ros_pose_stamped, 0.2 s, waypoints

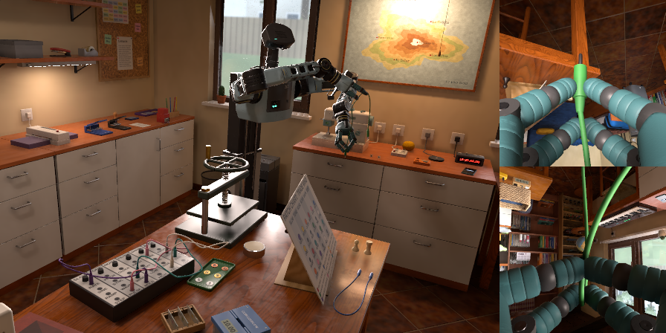R 551 9 1293, 61 61 -50, -71 71 0, 0, tips 19 -5 109, 19 7 109, -19 7 129, -19 -6 129. L 476 83 1032, 48 -42 -77, 71 70 6, 4, tips 19 8 130, 19 -12 130, -19 -5 130, -19 5 130. Base. Camera 1348 -1650 1509, -62 73 -30, 75 66 6
right_pose: {position: {x: 0.5510, y: 0.0094, z: 1.2925}, orientation: {x: -0.332, y: 0.800, z: 0.192, w: 0.462}}
right_gripper: {position: 0.0000}
right_thumb: {thumb_x: 0.0186, thumb_y: -0.0048, thumb_z: 0.1088}
right_index: {index_x: 0.0186, index_y: 0.0067, index_z: 0.1092}
right_middle: {middle_x: -0.0186, middle_y: 0.0066, middle_z: 0.1291}
right_ring: {ring_x: -0.0186, ring_y: -0.0065, ring_z: 0.1293}
left_pose: {position: {x: 0.4759, y: 0.0830, z: 1.0322}, orientation: {x: 0.370, y: 0.864, z: -0.106, w: 0.323}}
left_gripper: {position: 0.0038}
left_thumb: {thumb_x: 0.0186, thumb_y: 0.0078, thumb_z: 0.1305}
left_index: {index_x: 0.0186, index_y: -0.0122, index_z: 0.1304}
left_middle: {middle_x: -0.0186, middle_y: -0.0049, middle_z: 0.1299}
left_ring: {ring_x: -0.0186, ring_y: 0.0055, ring_z: 0.1300}
base: {forward: 0.0000, left: 0.0000, turn_left: 0.000}

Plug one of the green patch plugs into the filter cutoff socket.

right_pose: {position: {x: 0.5512, y: 0.0091, z: 1.2924}, orientation: {x: -0.331, y: 0.800, z: 0.191, w: 0.462}}
right_thumb: {thumb_x: 0.0186, thumb_y: 0.0081, thumb_z: 0.0977}
right_index: {index_x: 0.0186, index_y: -0.0134, index_z: 0.0883}
right_middle: {middle_x: -0.0186, middle_y: 0.0031, middle_z: 0.1278}
right_ring: {ring_x: -0.0186, ring_y: -0.0025, ring_z: 0.1279}
left_pose: {position: {x: 0.4717, y: 0.0865, z: 1.0329}, orientation: {x: 0.371, y: 0.865, z: -0.106, w: 0.320}}
left_gripper: {position: 0.0000}
left_thumb: {thumb_x: 0.0186, thumb_y: -0.0066, thumb_z: 0.1234}
left_index: {index_x: 0.0186, index_y: 0.0106, index_z: 0.1189}
left_middle: {middle_x: -0.0186, middle_y: 0.0150, middle_z: 0.1180}
left_ring: {ring_x: -0.0186, ring_y: -0.0145, ring_z: 0.1181}
base: {forward: 0.0000, left: -0.0001, turn_left: 0.000}
